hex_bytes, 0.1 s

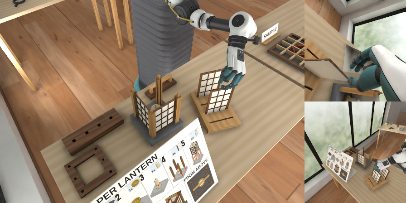R 254 624 567, -47 87 -17, 25 -5 -97, 17, tips 15 31 125, 24 63 126, 6 62 125, -10 41 66, -21 39 59. Base. Camera 833, -3 79 61, 100 3 0

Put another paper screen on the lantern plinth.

800800800800800800D28800800800800800800800800800800800800800800800800800800
